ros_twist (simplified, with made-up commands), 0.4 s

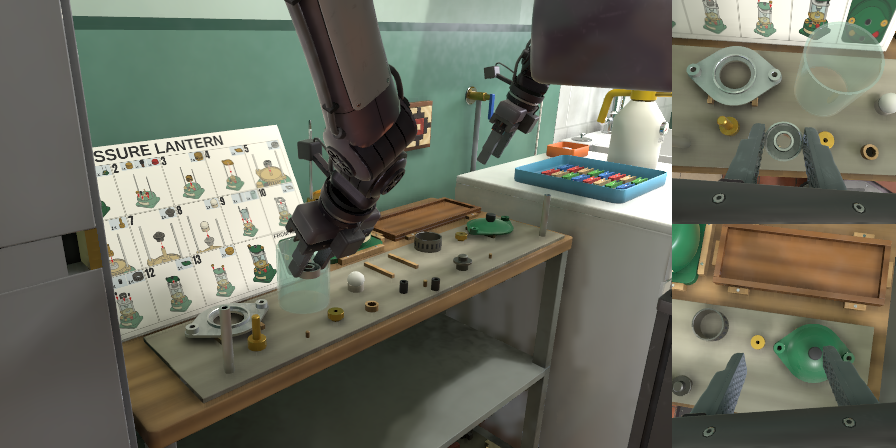R 397 -240 194, 41 9 -91, 22 -98 0, 67. L 314 312 127, 59 -1 -81, -3 -100 -1, 33. Base. Camera -243 740 433, 72 -61 -33, -65 -76 0

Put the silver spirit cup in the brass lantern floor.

right_twist: {linear: {x: -0.001, y: -0.001, z: 0.000}, angular: {x: 0.00, y: 0.00, z: 0.00}}
right_gripper: {position: 0.067}
left_twist: {linear: {x: 0.135, y: -0.161, z: 0.118}, angular: {x: 0.00, y: 0.00, z: 0.00}}
left_gripper: {position: 0.030}
cmd_vel: {linear: {x: 0.000, y: 0.000}, angular: {z: 0.000}}
